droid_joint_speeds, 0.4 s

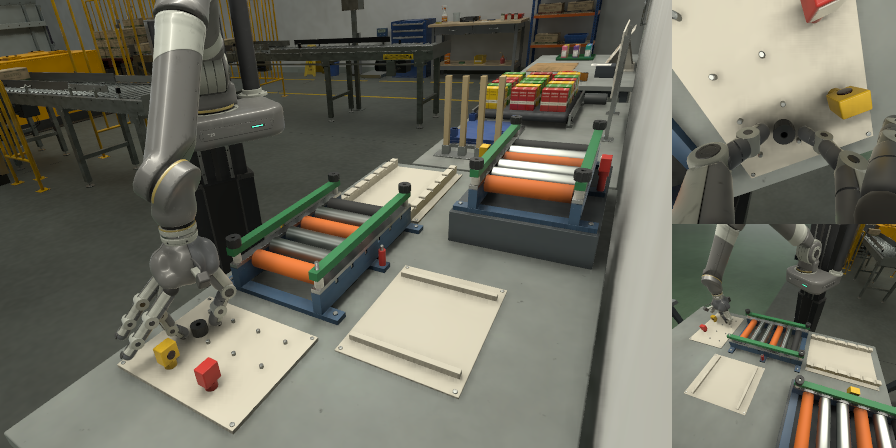R joints 6 52 -17 98 12 36 40, 589 -204 27, 1 -5 -100, 10 -99 5, 38, tips 0 -32 176, 30 125 157, 0 29 178, -30 124 157. Torso joints 874. Base. Camera 1298 -234 538, -81 38 -45, 46 89 -8

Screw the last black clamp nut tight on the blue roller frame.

[0.00, 0.00, 0.00, 0.00, 0.00, 0.00, 0.00, 0.93, 0.000, 0.020, 0.000, 0.000, 0.000, 0.000, 0.000, -0.018, 0.000, 0.000, 0.000, 0.000, 0.000, 0.000, 0.000, 0.000]
